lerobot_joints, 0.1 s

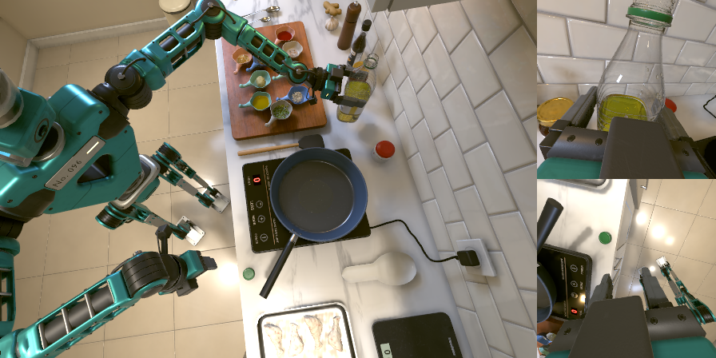R joints 107 20 -97 92 -81 83 -87, 477 -28 166, 15 7 -99, -37 -92 -12, 52. L joints 73 90 -93 84 -20 -23 117, 525 674 145, 87 45 -17, 46 -89 0, 94. Torso joints 229. Camera 615 127 812, -22 20 -96, 80 60 -6
{"right_j1.pos": 107.2, "right_j2.pos": 20.3, "right_j3.pos": -96.5, "right_j4.pos": 91.8, "right_j5.pos": -80.7, "right_j6.pos": 82.6, "right_j7.pos": -86.9, "right_grip.pos": 55, "left_j1.pos": 72.9, "left_j2.pos": 89.8, "left_j3.pos": -92.6, "left_j4.pos": 83.9, "left_j5.pos": -20.0, "left_j6.pos": -22.6, "left_j7.pos": 117.5, "left_grip.pos": 100, "t1.pos": 229.1}

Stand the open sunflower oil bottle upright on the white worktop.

{"right_j1.pos": 107.2, "right_j2.pos": 20.4, "right_j3.pos": -96.5, "right_j4.pos": 91.9, "right_j5.pos": -80.7, "right_j6.pos": 82.6, "right_j7.pos": -86.9, "right_grip.pos": 55, "left_j1.pos": 72.6, "left_j2.pos": 91.2, "left_j3.pos": -92.6, "left_j4.pos": 86.1, "left_j5.pos": -20.1, "left_j6.pos": -23.4, "left_j7.pos": 117.5, "left_grip.pos": 99, "t1.pos": 229.0}
